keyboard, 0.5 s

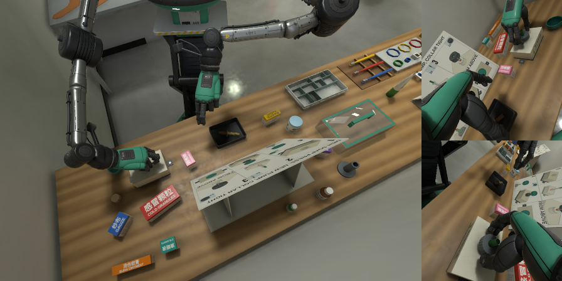R -263 635 242, 0 100 1, 94 0 34, 50, tips 15 14 124, 24 79 125, 7 79 125, -10 40 66, -21 40 59. L -45 549 413, 1 100 2, 19 -2 98, 96, tips 15 13 123, 24 -106 124, 7 -106 125, -10 -40 66, -22 -39 59. Base. Camera 1517, -4 89 46, 100 4 0

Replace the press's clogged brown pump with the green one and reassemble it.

R> s2 x9 thumb 1 8 -1 index 0 -4 0 middle 0 -5 0
